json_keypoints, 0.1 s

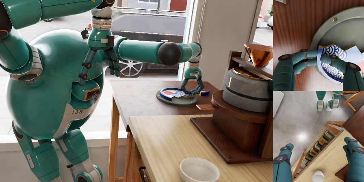R 345 -139 246, 0 0 -100, 0 100 0, 126, tips 0 -75 146, 12 74 147, -12 74 147. L 394 506 24, 6 9 -99, -68 -72 -11, 4, tips 0 12 129, 12 -9 130, -12 -9 130. Base. Camera 889 -730 513, -52 77 -36, 81 59 9
{"right": {"points": [344.7, -139.5, 366.4, 344.7, -212.5, 246.4, 344.7, -66.4, 246.4], "thumb": [0.0, -74.9, 145.6], "index": [11.5, 73.6, 146.7], "middle": [-11.5, 73.6, 146.7]}, "left": {"points": [386.1, 494.8, 143.6, 385.7, 497.5, 23.1, 401.8, 514.5, 25.7], "thumb": [0.0, 11.8, 128.6], "index": [11.5, -8.9, 130.1], "middle": [-11.5, -8.7, 129.9]}, "base": [0.0, 0.0, 0.000]}

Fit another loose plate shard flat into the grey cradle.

{"left": {"points": [389.1, 497.4, 140.9, 387.4, 498.7, 20.5, 401.2, 513.1, 22.1], "thumb": [0.0, 5.7, 124.9], "index": [11.5, -3.8, 127.0], "middle": [-11.5, -3.6, 127.2]}, "base": [-0.1, -0.1, 0.000]}
